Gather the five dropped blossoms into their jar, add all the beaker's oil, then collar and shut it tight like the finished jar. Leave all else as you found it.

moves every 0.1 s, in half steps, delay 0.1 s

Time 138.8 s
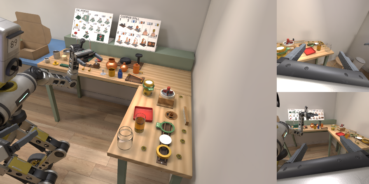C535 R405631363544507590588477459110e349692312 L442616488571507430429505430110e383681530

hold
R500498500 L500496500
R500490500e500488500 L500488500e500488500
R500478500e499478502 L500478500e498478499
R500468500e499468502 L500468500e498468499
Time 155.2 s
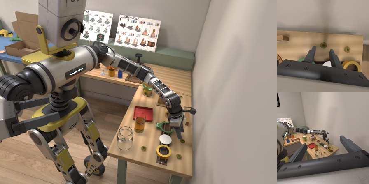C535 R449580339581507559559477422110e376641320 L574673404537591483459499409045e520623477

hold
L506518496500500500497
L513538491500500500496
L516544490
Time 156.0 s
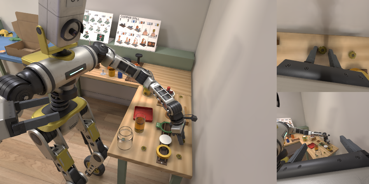C535 R449580339581507559559477422110e376641320 L578682401537591484459500409038e520626472

L500498500500500500497
L500500500500500500496
L500500500
L500500500500500500497
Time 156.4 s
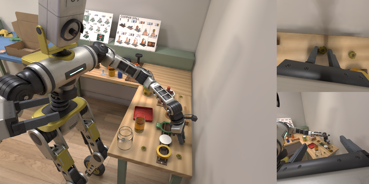C535 R449580339581507559559477422110e376641320 L578682401537591483459500409034e520626471

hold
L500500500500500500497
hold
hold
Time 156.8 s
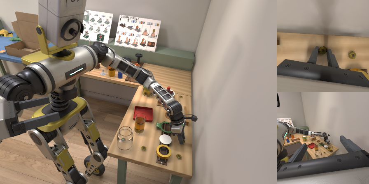C535 R449580339581507559559477422110e376641320 L578682401537591483459500409028e520626471

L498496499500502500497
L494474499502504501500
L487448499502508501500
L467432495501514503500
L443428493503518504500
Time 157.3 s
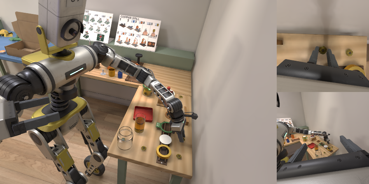C535 R449580339581507559559477422110e376641320 L574672401535592482453500412028e521623475

L425438491505520504496
L412454490505520504508
L405468491503520504500
L400478491502520505508
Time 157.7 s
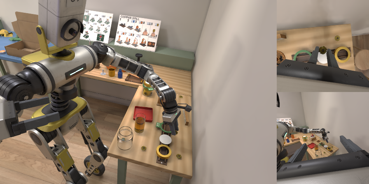C535 R449580339581507559559477422110e376641320 L559662399531593480442502419027e521620479

L397482489504520506500
L397484489505520504508
L397486489505520504500
L399486490504520506500
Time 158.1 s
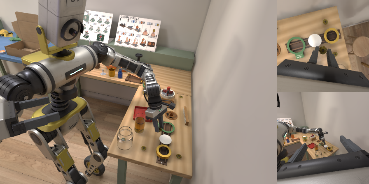C535 R449580339581507559559477422110e376641320 L536657397525594478430502428027e521621479

L399486488502520505500
L398486487503520504500
L399490490505520504500
L403496490505520504500
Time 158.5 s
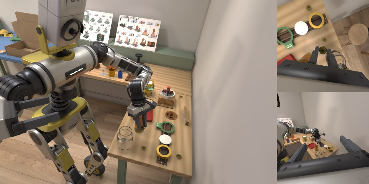C535 R449580339581507559559477422110e376641320 L511654394518596477419501442027e521623473

L422508492503514504500
L447516495501508503500
L472512498
L492504498500502500500
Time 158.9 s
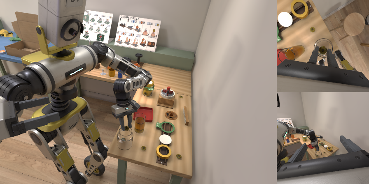C535 R449580339581507559559477422110e376641320 L498656393515596477415500448027e519627468

hold
hold
L500500500500500500517
hold
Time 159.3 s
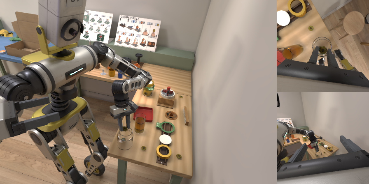C535 R449580339581507559559477422110e376641320 L498656393515596477415500448027e519627468

hold
hold
L503496499500502500500
L514480498499508502500
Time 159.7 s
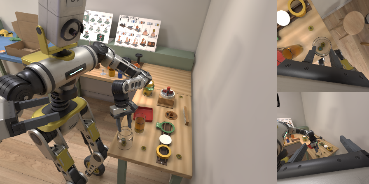C535 R449580339581507559559477422110e376641320 L498656393515596477414500448044e520626468

L531466499497514501500
L552466498498522499500
L571472495496528498500
L579488493496532500500
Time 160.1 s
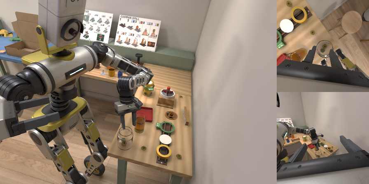C535 R449580339581507559559477422110e376641321 L509649392511596473407500463044e522620473

L576508494496534500500
L561538493496534498500
L543562494496534498500
L525578494496532498500
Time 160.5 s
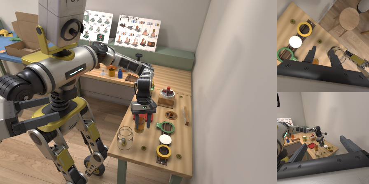C535 R449580339581507559559477422110e376641321 L523656391503595468401499488044e522620478

L513580495496532498500
L506570496496524498500
L501554498498516499500
L499528497498508499500
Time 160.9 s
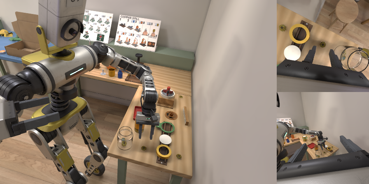C535 R449580339581507559559477422110e376641320 L525670390498594466400499505044e519625480

L498508499
hold
L500500500
L501502498500500500497
